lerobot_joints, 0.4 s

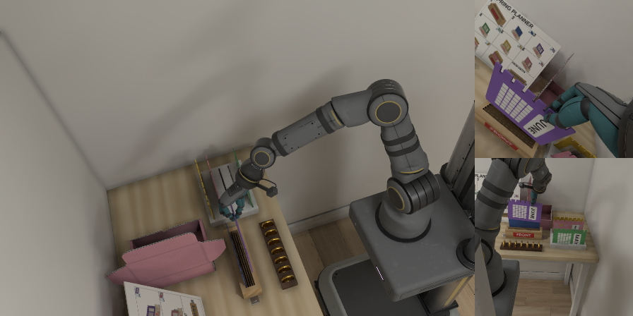R joints -100 -24 -119 110 11 25 -33, 506 -123 1024, 6 19 -98, 100 1 6, 0, tips 13 33 105, 17 44 106, 3 44 105. Torso joints 572. Base. Camera 544 518 2195, -7 -57 -82, -95 29 -12
{"j1.pos": -99.7, "j2.pos": -24.1, "j3.pos": -118.5, "j4.pos": 109.8, "j5.pos": 10.9, "j6.pos": 25.3, "j7.pos": -33.0, "grip.pos": 0, "thumb_x.pos": 12.7, "thumb_y.pos": 32.7, "thumb_z.pos": 104.7, "index_x.pos": 17.3, "index_y.pos": 44.1, "index_z.pos": 105.9, "middle_x.pos": 3.4, "middle_y.pos": 44.3, "middle_z.pos": 105.3, "t1.pos": 572.4, "forward.pos": 0.0, "left.pos": 0.0, "turn_left.pos": 0.0}

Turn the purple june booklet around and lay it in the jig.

{"j1.pos": -110.0, "j2.pos": -33.0, "j3.pos": -127.3, "j4.pos": 107.5, "j5.pos": 4.8, "j6.pos": 18.5, "j7.pos": -31.1, "grip.pos": 0, "thumb_x.pos": 13.9, "thumb_y.pos": 41.2, "thumb_z.pos": 101.6, "index_x.pos": 16.9, "index_y.pos": 38.5, "index_z.pos": 103.9, "middle_x.pos": 3.6, "middle_y.pos": 42.0, "middle_z.pos": 104.3, "t1.pos": 572.5, "forward.pos": -0.1, "left.pos": 0.1, "turn_left.pos": 0.0}
